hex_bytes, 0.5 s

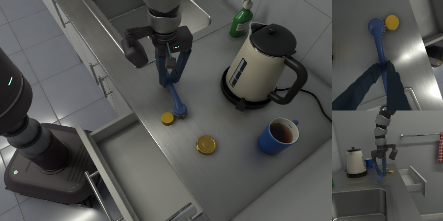R 9 613 460, 2 100 -5, -95 0 -32, 20. Camera 648, 2 87 50, 100 -2 0

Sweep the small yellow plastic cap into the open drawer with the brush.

8E0AFF814800800800FF9
